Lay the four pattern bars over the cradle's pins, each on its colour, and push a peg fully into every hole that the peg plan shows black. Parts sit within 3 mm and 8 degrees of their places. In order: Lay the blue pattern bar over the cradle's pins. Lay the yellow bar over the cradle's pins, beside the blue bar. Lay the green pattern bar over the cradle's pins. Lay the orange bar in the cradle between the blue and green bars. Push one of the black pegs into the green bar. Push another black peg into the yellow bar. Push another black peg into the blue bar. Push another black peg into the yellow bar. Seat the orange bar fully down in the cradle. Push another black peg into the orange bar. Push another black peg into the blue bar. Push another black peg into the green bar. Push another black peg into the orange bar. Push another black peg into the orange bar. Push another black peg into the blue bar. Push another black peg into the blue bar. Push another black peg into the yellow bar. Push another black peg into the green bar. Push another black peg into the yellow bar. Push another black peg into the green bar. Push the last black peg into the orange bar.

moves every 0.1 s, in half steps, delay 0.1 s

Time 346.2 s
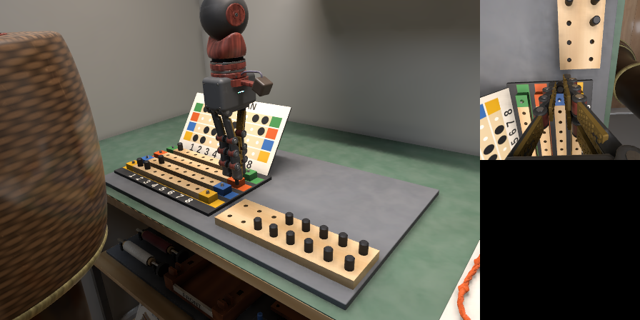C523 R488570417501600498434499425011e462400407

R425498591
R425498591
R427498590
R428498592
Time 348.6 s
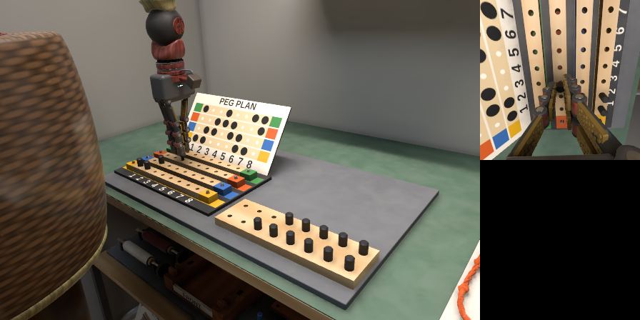C523 R457575459500600499434499425011e441406435

R499518498
R499526498
R498530496
R500524496
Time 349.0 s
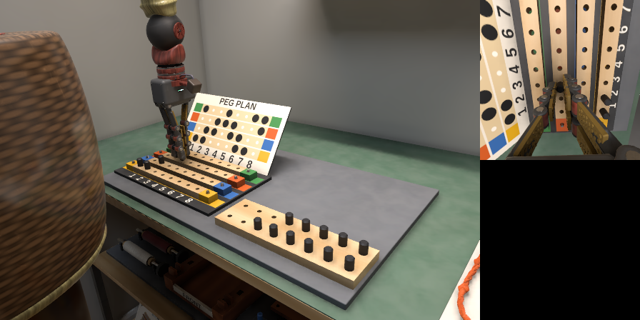C523 R457578459500600499434499425012e441409436

hold
hold
R500510496
R500502496500500500510
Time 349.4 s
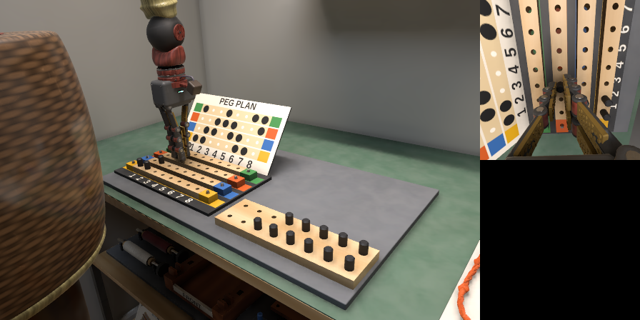C523 R457578459500600499434499425011e441409436

R500500496500500500509
hold
hold
hold
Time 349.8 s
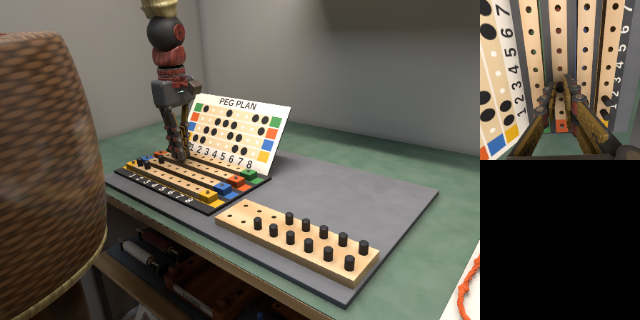C523 R457579459500600499434499425013e441408436

hold
hold
R499496498
R499494498
R502476495
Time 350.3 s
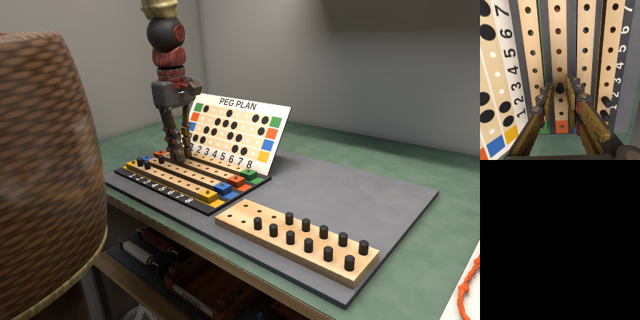C523 R457579459500600499434499425021e441408436

R508460485500500500506
R525462456
R541478426
R554490406
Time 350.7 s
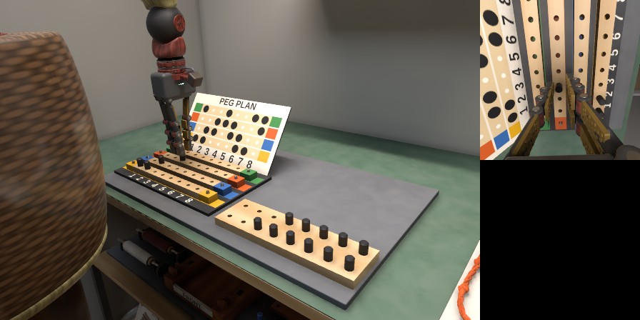C523 R460573453500600499434499425021e444402429

R560496401
R558500397
R556498398
R556498398
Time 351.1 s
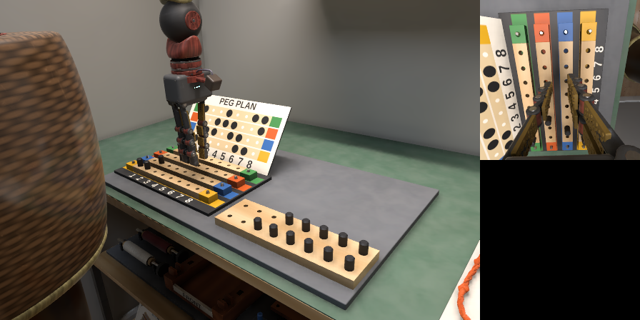C523 R472572433500600500434499425026e456401416

R556498398
R558498397
R559496399
R556498398
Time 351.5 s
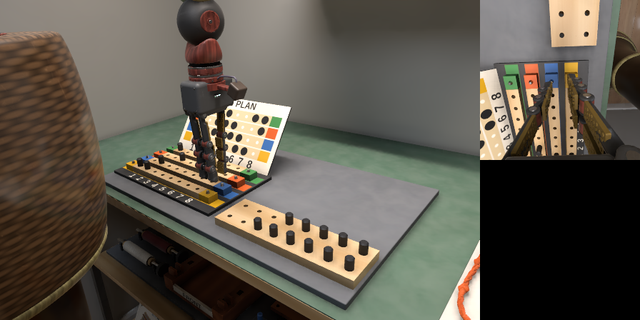C523 R483572412500600500434500425027e467400401

R557498400
R557498400
R555502403
R542510423
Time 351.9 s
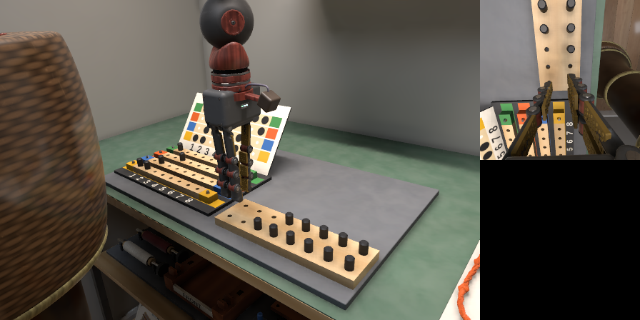C523 R495573391499600500434500425027e475401384

R528516448
R513512476
hold
hold
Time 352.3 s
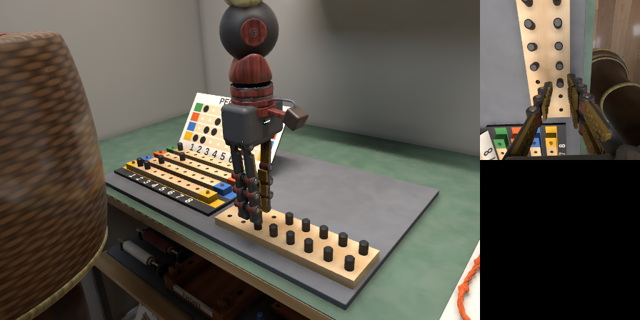C523 R501575382499600500434499425027e478404379

hold
hold
hold
hold
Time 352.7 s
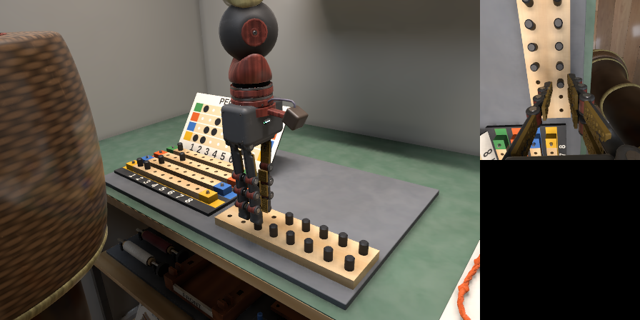C523 R500575382500600499434499425027e478404380

R496496497
hold
hold
hold
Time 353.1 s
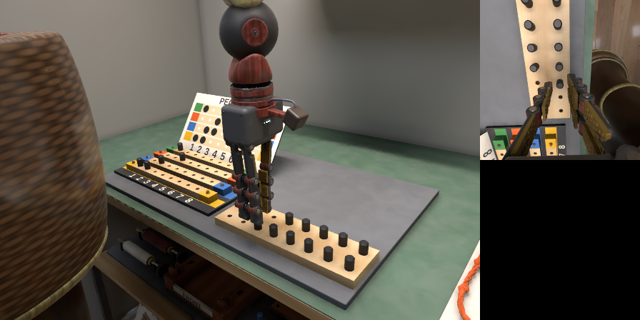C523 R500575382500600499434499425027e478404379

R498510501
R496522502
R496524500
R498516501
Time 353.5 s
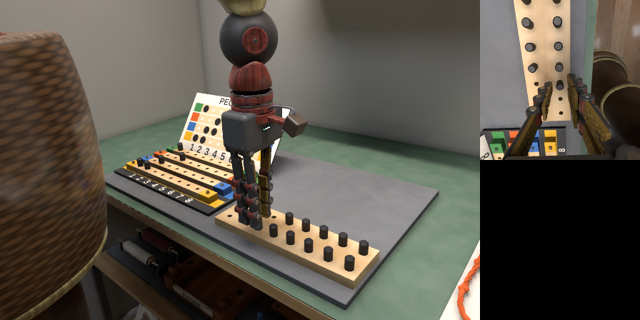C523 R500579382499600499434499425027e479408380

R499506498
R497500499502500499500
R497496499
R497496499500500500474
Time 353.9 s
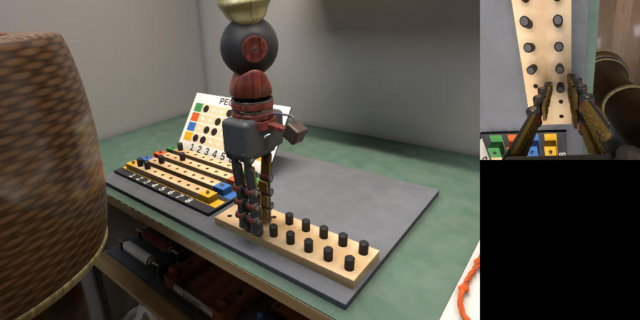C523 R500580382500600500434500425027e480409380

hold
hold
hold
hold
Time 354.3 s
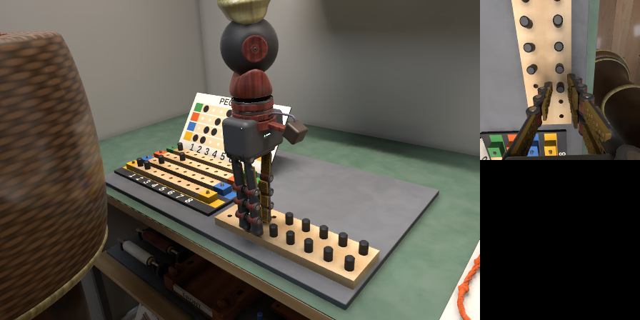C523 R500580382500600499434499425023e480409380

hold
hold
hold
hold
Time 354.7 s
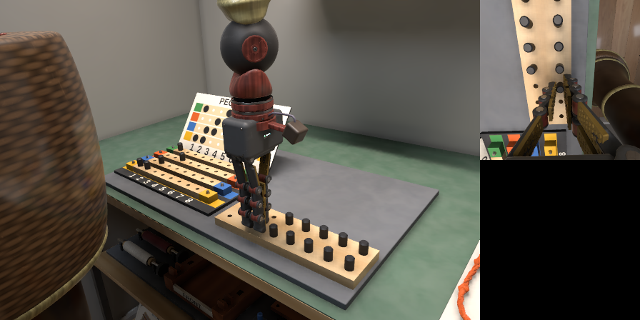C523 R500580382500600499434499425012e480409380

hold
R497492499
R497472499
R494452505
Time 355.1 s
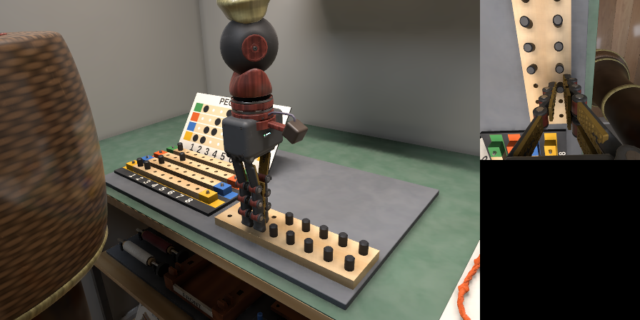C523 R500579382500600499434499425012e479407380

R476448528
R457460553
R441478574
R432492588
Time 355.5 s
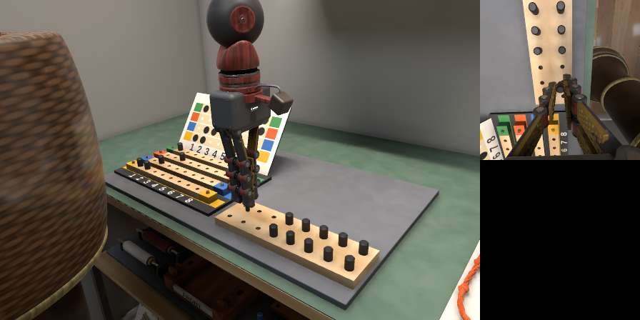C523 R493571392500600499434499425012e472399388

R428498592
R427498590
R427496590
R425498591
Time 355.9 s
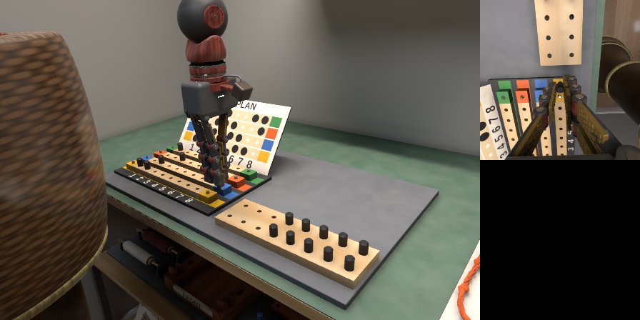C523 R479570411500600499434499425012e463398403

R427498595
R427498595
R427498595
R428500592
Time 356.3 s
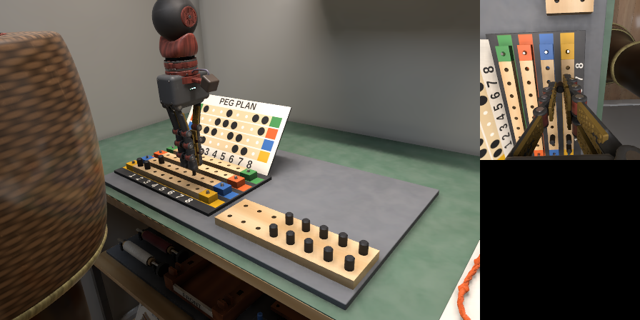C523 R465570431500600498434499425012e450398418

R427502590
R431504586
R446512567
R464520545
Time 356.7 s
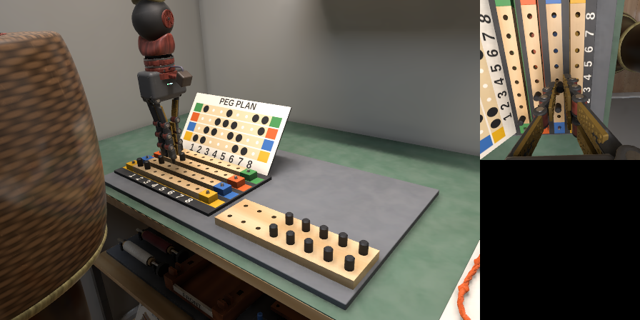C523 R452572448501600498434499425012e439400431

R483516520
hold
R501498497
R500498496
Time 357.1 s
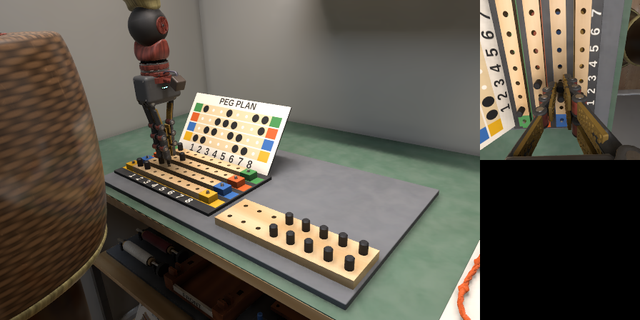C523 R450574451500600499434499425012e438402434

hold
hold
R499500498
R499504498
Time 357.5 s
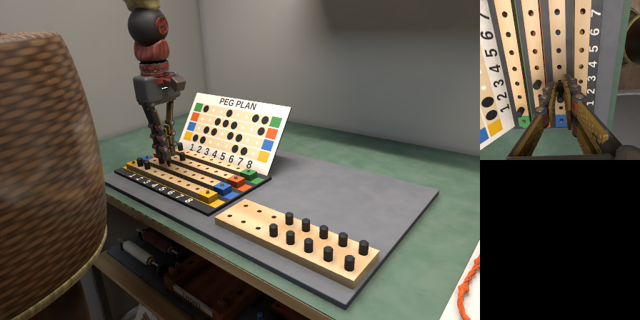C523 R449574451500600499434499425012e438403434

R501506497
R501506497
R501510497
R499518498
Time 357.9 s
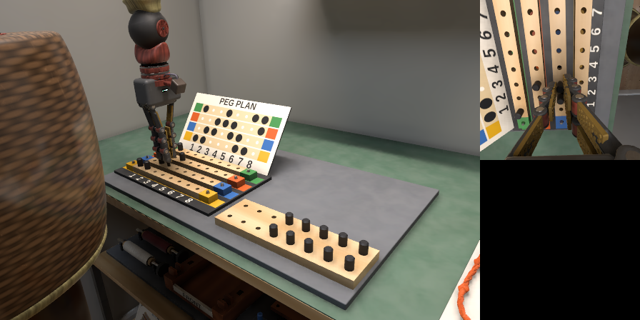C523 R449576451500600499434499425012e439404435

R499524498
R498528496
R498524496
hold
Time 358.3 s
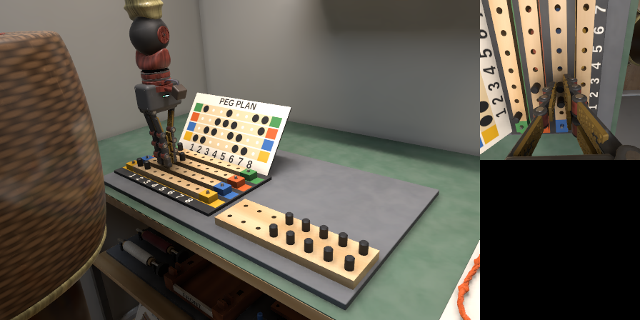C523 R449579451500600499434500425011e439407436

hold
R500508496
R500502496500500500510
R500500496500500500509
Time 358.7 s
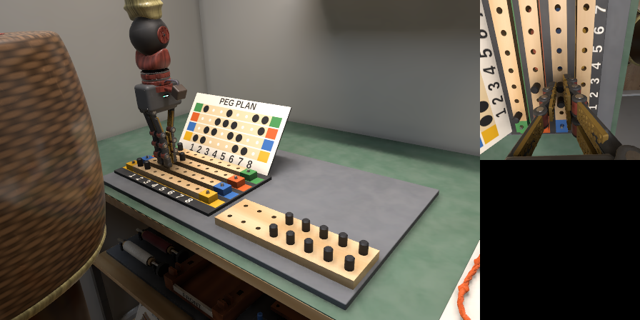C523 R449579451500600499434500425011e439407436

hold
hold
hold
hold
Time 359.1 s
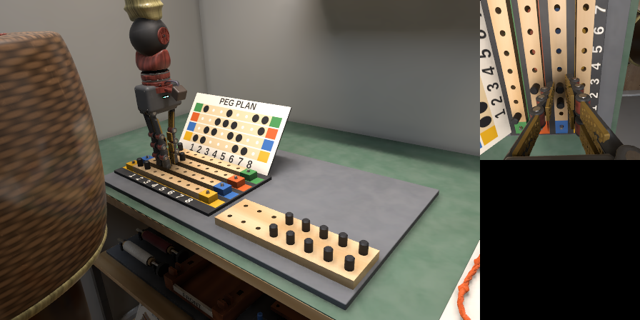C523 R449579451500600499434499425020e440407436

R501492497
R502478495e496486487
R508462489500500500506e496474478
R529464468e514474466
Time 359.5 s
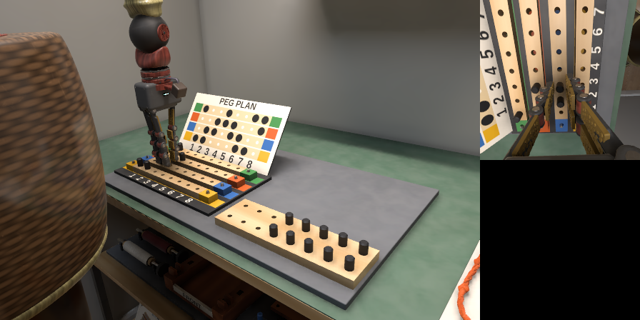C523 R450576450500600499434500425020e439404433

R552474447
R568490430
R576496424
R577498421
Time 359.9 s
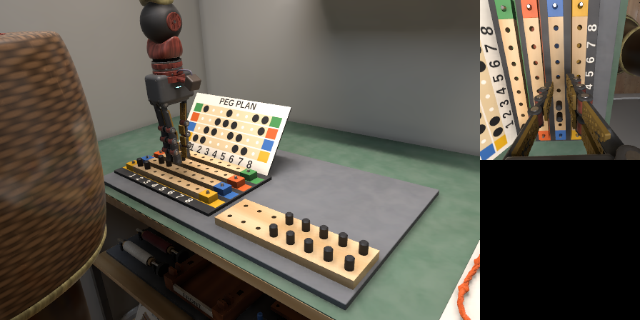C523 R462572438500600500434500425027e449401423

R577498421
R575498422
R574498420
R575496422
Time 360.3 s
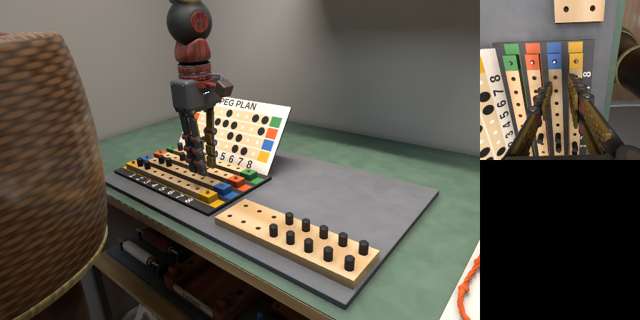C523 R478573422499600500434500425026e461401410

R575498422
R575498422
R577496421
R577496421
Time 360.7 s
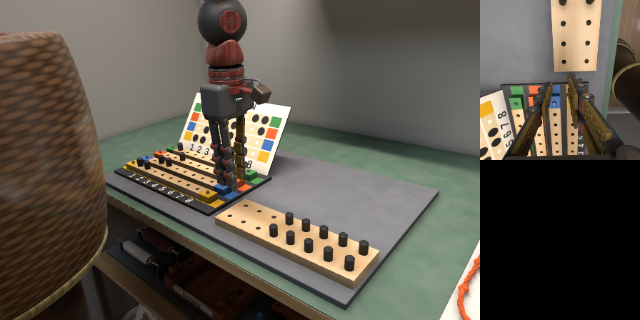C523 R494572406499600500434500425026e471402396

R575498422
R574500425
R569504428
R554508442
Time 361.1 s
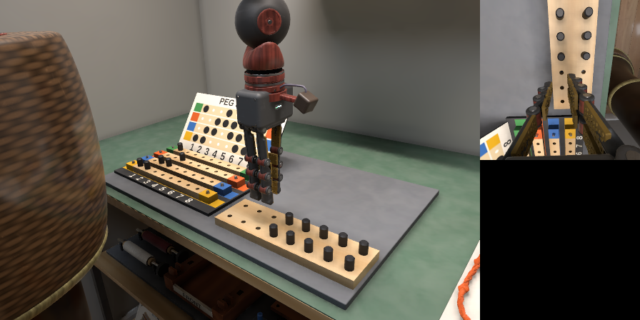C523 R509573390499600500434500425026e478404384

R537512462
R515510481
hold
hold
